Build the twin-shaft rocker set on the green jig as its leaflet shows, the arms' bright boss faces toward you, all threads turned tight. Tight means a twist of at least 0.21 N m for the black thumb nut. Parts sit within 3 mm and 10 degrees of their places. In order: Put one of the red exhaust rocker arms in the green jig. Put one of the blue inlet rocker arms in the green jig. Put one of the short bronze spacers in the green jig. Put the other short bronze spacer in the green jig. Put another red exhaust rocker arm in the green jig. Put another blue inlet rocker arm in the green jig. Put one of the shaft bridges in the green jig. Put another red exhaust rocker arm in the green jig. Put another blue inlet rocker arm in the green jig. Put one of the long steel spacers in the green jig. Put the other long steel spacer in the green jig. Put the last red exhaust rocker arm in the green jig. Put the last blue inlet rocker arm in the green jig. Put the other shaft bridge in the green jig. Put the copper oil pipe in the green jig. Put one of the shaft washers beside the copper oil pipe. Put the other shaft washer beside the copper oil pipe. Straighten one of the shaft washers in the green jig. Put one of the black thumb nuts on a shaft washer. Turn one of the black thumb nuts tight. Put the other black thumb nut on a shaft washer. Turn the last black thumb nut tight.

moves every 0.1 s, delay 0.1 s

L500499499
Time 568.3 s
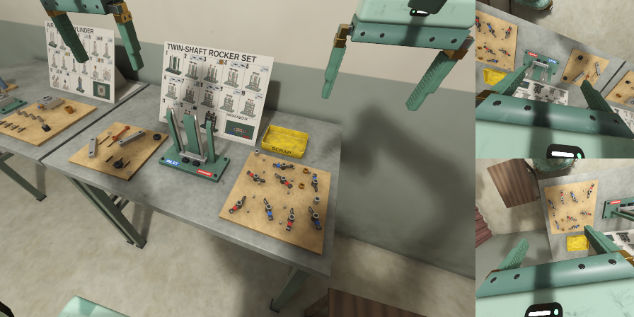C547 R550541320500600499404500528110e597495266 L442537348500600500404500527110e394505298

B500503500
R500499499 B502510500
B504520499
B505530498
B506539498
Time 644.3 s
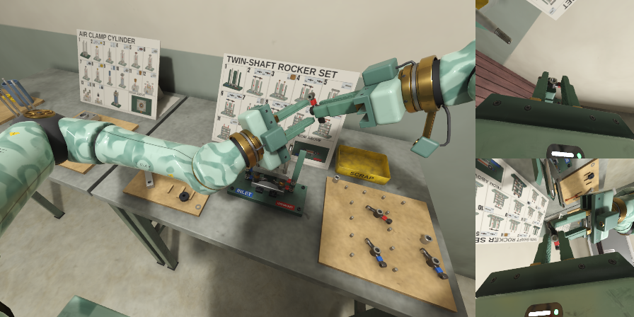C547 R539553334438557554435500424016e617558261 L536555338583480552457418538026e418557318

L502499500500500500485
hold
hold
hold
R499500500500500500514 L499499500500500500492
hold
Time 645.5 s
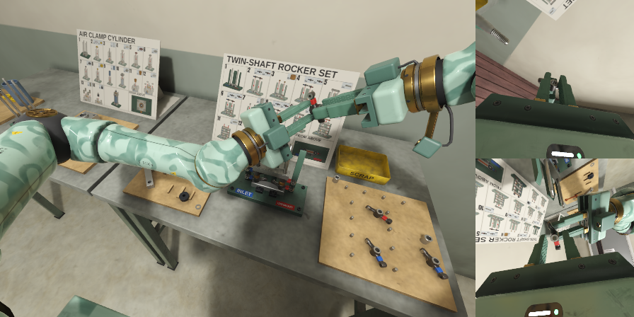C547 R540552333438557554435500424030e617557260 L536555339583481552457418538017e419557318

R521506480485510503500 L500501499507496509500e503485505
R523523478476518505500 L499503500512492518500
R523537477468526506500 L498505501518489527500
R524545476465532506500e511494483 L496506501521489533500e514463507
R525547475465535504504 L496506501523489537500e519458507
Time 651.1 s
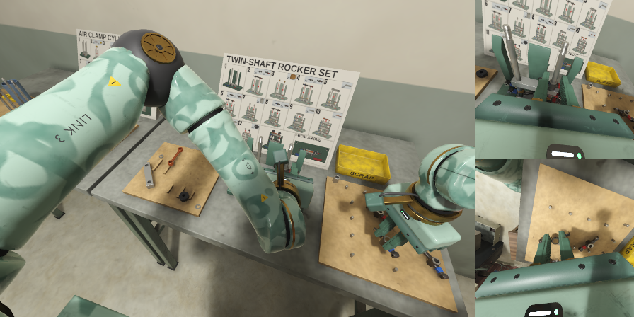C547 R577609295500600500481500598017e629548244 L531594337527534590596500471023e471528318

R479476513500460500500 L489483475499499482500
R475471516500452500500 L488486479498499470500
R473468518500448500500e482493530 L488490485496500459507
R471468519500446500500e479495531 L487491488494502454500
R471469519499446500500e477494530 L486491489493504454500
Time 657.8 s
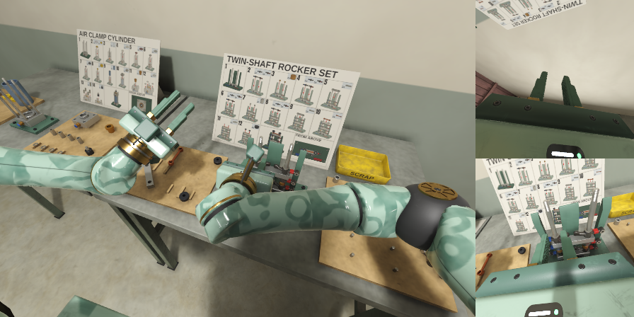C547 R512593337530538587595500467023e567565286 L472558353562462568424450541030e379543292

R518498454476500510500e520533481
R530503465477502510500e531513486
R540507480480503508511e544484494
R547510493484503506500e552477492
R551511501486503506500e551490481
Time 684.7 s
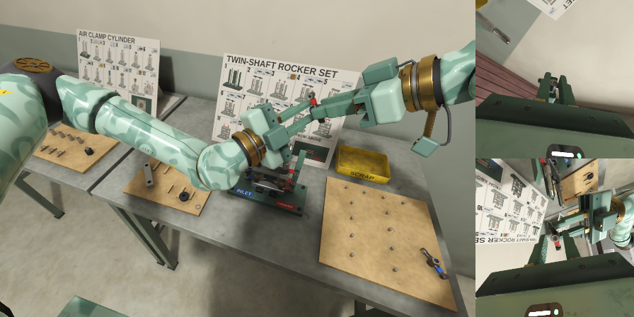C547 R539553334438557553435500424030e613563263 L536555338583480553456418538017e425538322

R517493486500499497500 L499501500503498505500e503492500
R525500481499497494500 L499501500506496510500
R532516478498494489500e517497477 L499502500512493518500
R537532477498492484500e517501474 L499505500518490526500e515469500
R540540476497490481500e517501471 L498506500522488533500e522460498
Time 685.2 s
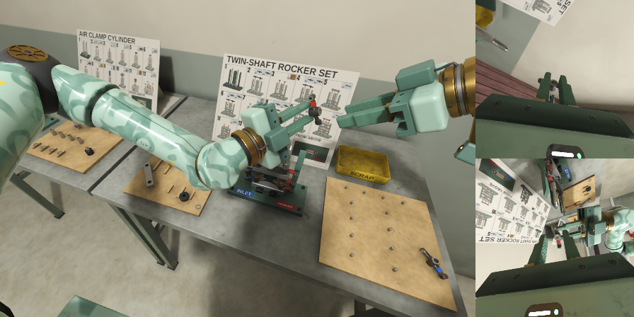C547 R550554326441564550438505421030e621560255 L536556339582487556468409526017e427532323

R542542475496489480504e516500471 L497507501523488538500e526456495
R543542474496488480500 L496506501523490540500e532453490
R543543474495487481500 L495506501523491541500e534455487
R543543474494486481500 L494505501522492542500e530465487
R543543473493486481500 L494506501521494543500e533467483
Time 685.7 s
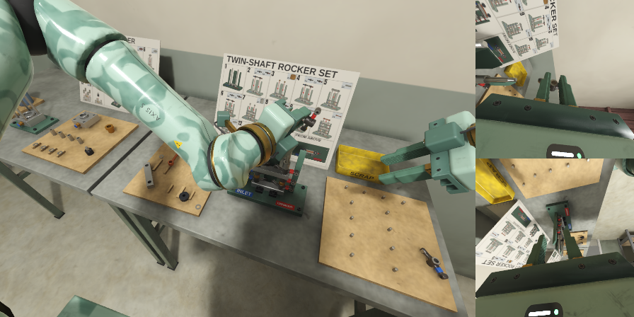C547 R570574314457582537457518411034e629560238 L534559339571511570527405487017e441509319

R543542473493486482500 L494506500519495543500e540462476
R544542473492486483500 L494504500518496543500e543462470
R544542473491486484500 L495503500516497541500e541468468
R543540474491485484500 L495503500513498537500
R539537476491486486500 L496502500508498527500
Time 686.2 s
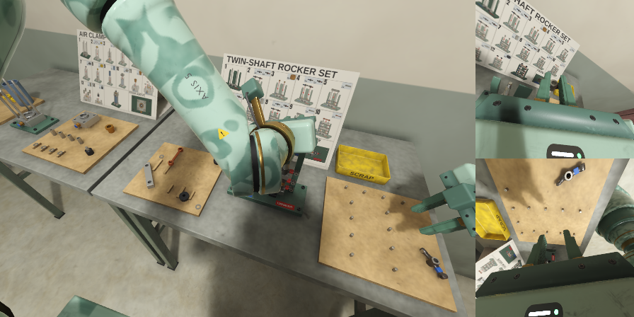C547 R596599299482597515491514401034e632561225 L531562340544531585589470465017e461491306

R534532479492488488500 L497501500505499517500
R524523485494491491500 L498500500502500508500
R515514490496495494500
R507506495498498497500
hold
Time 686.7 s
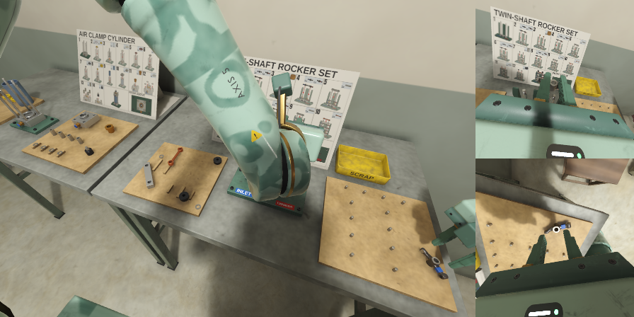C547 R611614289499600501512501401034e632562220 L530563340533534588594500465017e468487299

hold
hold
hold
R500507500500501500491 L503505498500499500500
R500515500 L506511497e510513507
R500518499500501500500 L507515497500499500500e507519513
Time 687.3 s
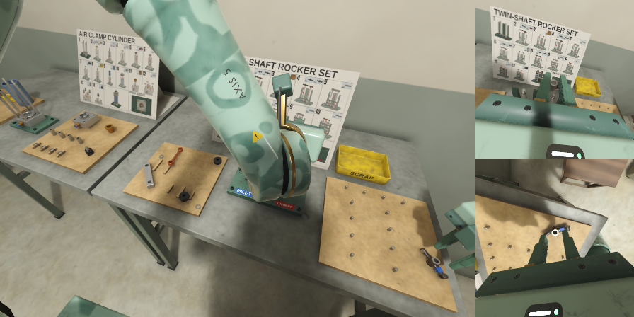C547 R612616289500600500512500401025e633562220 L530564339532534588594500466017e469487299

R500515500500502500500 L505516498500499500500e507519512
R500509500 L502514499e506516509
R500502499500500500488 L501512499e503515509
R499500499 L500515499e500519513
L500519500e499525516
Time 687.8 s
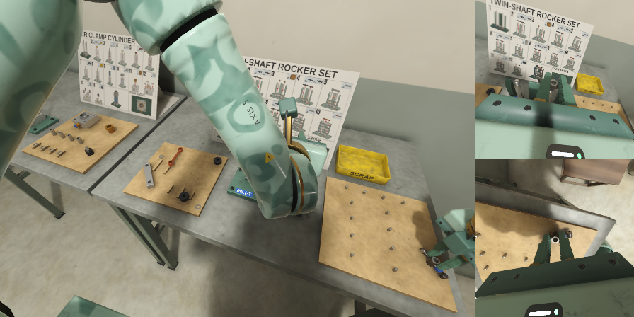C547 R612622289500600500510500401017e631565219 L532571339531535589594500467017e472497305

R500500500 L500523500e500528516
R500500500500500500496 L501525499e499534517
L501520499e497528514
R500499500 L501514500e497519509
R500495500 Le497510505
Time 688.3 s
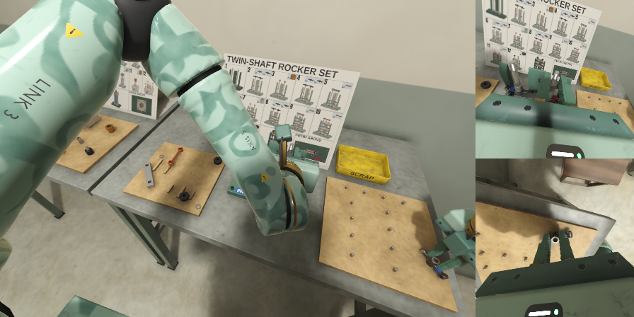C547 R612622289500600499510499401017e632565220 L532583339531535589595500467017e472511313

R500488499 L501501499500500499510
R500479499 L501500500500500499506
R501472500
R500476500
R499484500 L499499499
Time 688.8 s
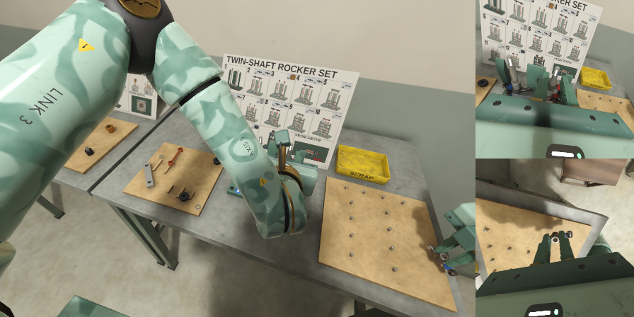C547 R612614289500600500510500401017e633561220 L533586339531534589595500467023e471515315

R500492499
hold
hold
hold
R494496503500505500500 L497496495
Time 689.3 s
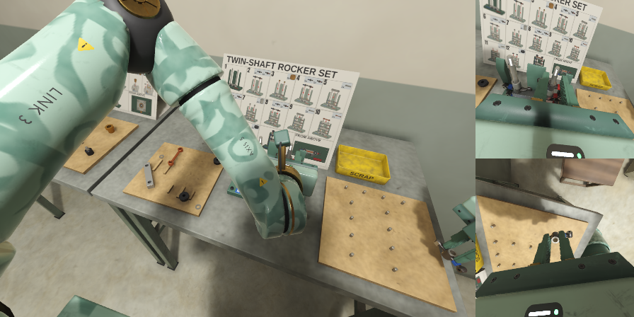C547 R612610289500600500510500401017e633559220 L533585339531534589594499467023e471515315

R487491507500512500500 L495491488500500501500
R477483512500522499500 L490487482497500502500
R467476517500531499500 L485487478492500503500
R459471522500537499500 L477493482484500505500
R455469524500542500500 L472500488476499508500
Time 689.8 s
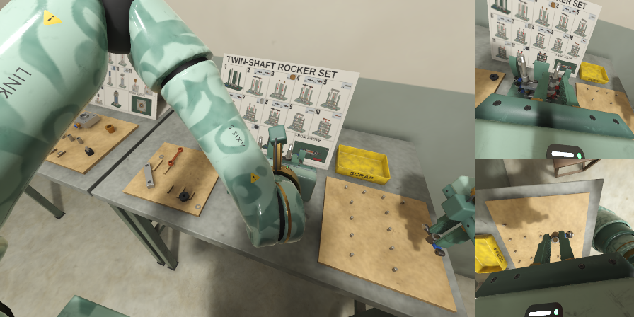C547 R600602295500600500472500404017e632558229 L527581331530543585594500467023e468509314

R453468525500544500500 L467504492471498509500
R453468525500544500500 L463506492469496507500
R454468524501543500500e480472545 L457509496469489501500
R454469524501542500500e476470542 L450513502469480495540
R452471525500540500500e471467541 L446517508472472491540
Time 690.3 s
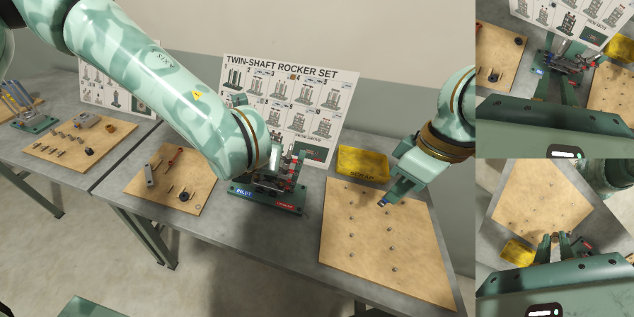C547 R575585309500600500411500454017e624545254 L507584327517583553598493480023e440503316

R451472526501538500500e466467539 L444519512476466490540
R451476526501534500500 L445521515480461490540
R450479527501529500500 L447521517484459491538
R449483527501525500500 L448521518486457492500e455528486
R448486528502520501500 L448522519488456493500e460529485
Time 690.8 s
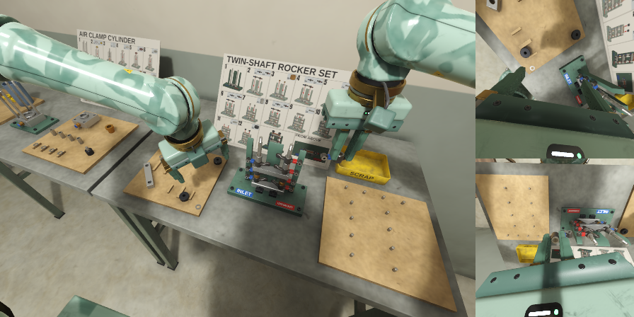C547 R548572323501600499401501516017e604528275 L477595336509596525583478552110e408514312

R447490529502514501500 L448522520489456495500e467528485
R447493529501510501500 L448521520489456497500e474524485
R451498527501505500500 L448522520490455498500e478523486
R457500524 L449521520491455499500e483516488
R469501517 L453519517492459500500e490509492
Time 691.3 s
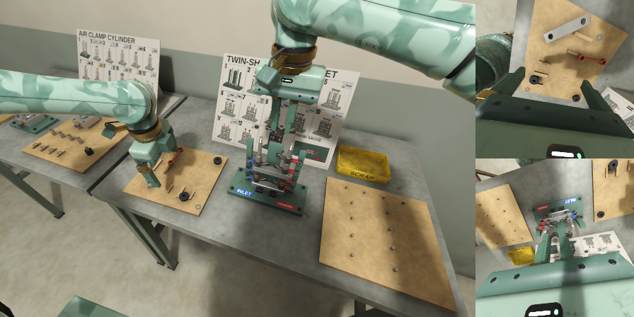C547 R521568338501600499407501536017e574521288 L449607346503600509512491599110e390528304

R481501510 L460516515494464501500e494509495
R492501504 L471511511496474502500e497510498
R498501501 L482507507497484501500
L492503503499493501500
L498500501
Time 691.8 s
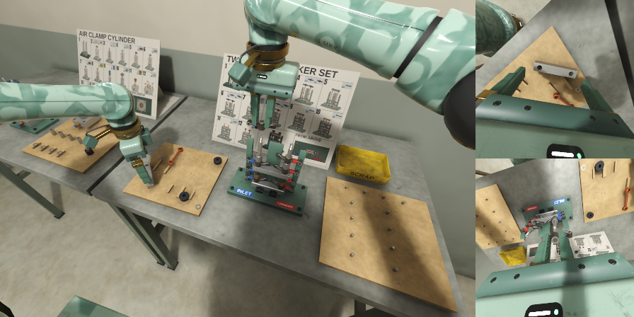C547 R513568342501600500407501536017e561522289 L432614353500600500461500592110e387534301

hold
hold
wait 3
R501499499 L501499499
hold
hold
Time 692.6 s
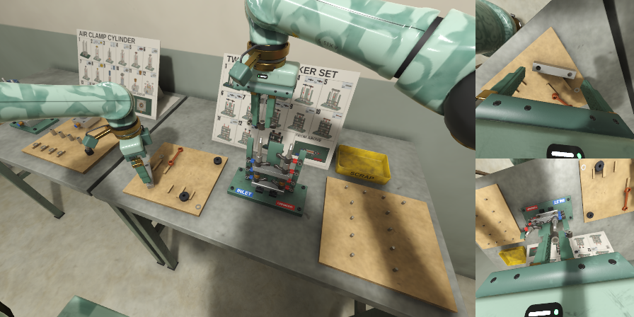C547 R513568342500600500407501536017e561523290 L432614353500600500461500592110e387534302

hold
R501507499 L500508499500500500494
R501514498 L500516499
R501515498500500501500 L500520499500499500500
R500513499 L500518499
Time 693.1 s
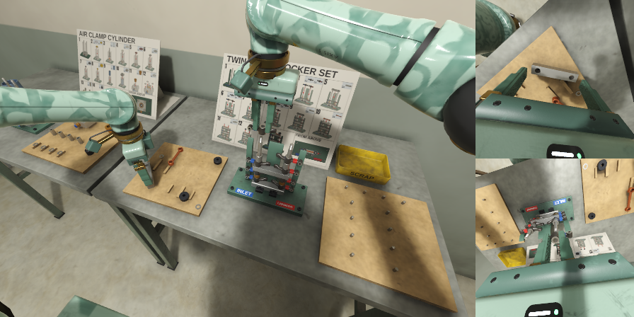C547 R514572342500600500407500536017e563524290 L432619353500600500461500592104e388535302

R500515499 L499510499
R500518499 L499503499500500499490
R500524499
R500528500 L500500499500500500500
R501523500
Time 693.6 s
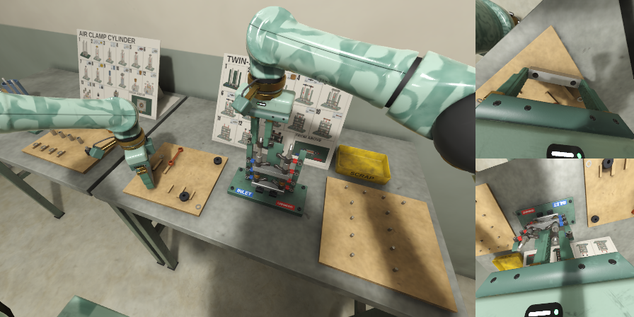C547 R514583342500600500407500536017e564530291 L432623353500600500461500592098e389537303

R501515500
hold
R500502500501500499510
R500500500501500499506
R500500500500500500500
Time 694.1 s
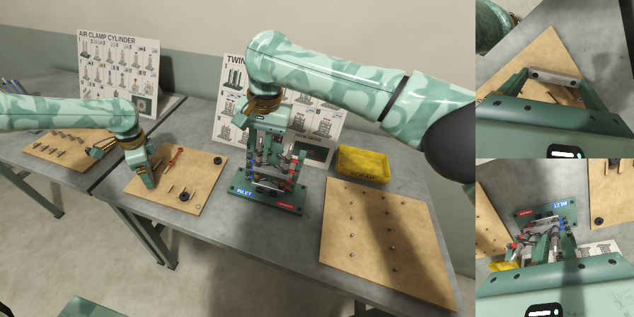C547 R513589342500600501407500536025e565535291 L431623353500600500461500592098e389537303

hold
R500500499
hold
hold
R500492500 L500492500
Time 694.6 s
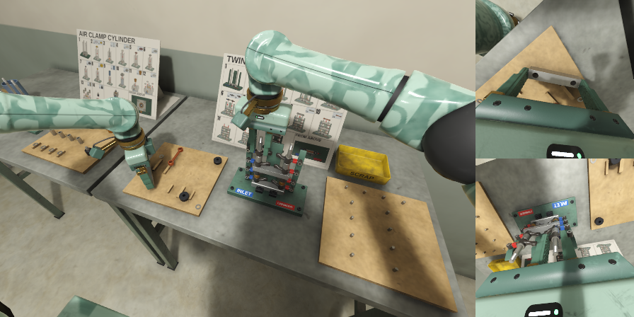C547 R513589342500600500407500536023e565535291 L431623353500600500461500592098e389537303

R500482500 L501482500
R500468499 L504465499500499500500
R501458498500500500527 L508452498500498500500
R508460494500495500500 L516445497500497500500e502476500
R517471489500488500500 L523443497499496500500
